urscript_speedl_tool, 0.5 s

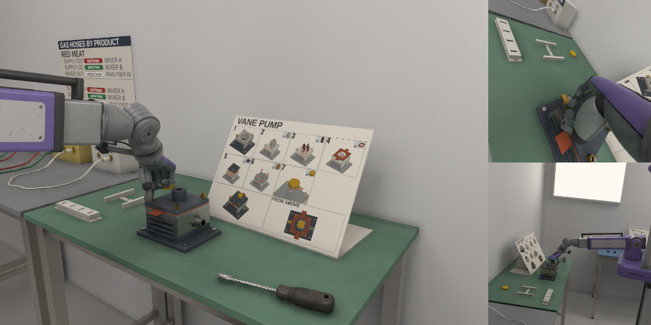R -224 318 886, -1 100 -2, 5 2 100, 0, tips 18 38 104, 20 56 103, 6 34 81, -9 30 73, -18 31 65. Base. Camera 1235, 0 25 97, 100 1 0

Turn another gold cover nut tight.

speedl(in_tool([0.004, -0.005, 0.002, 0.00, 0.01, 1.86]), a=5)
rq_move(255)
set_thumb([0.002, 0.008, -0.004])
set_index([0.001, -0.006, -0.004])
set_middle([0.000, 0.000, 0.000])
set_ring([0.001, 0.001, -0.002])
set_little([0.000, -0.001, -0.003])
set_base([0.000, 0.000, 0.000])
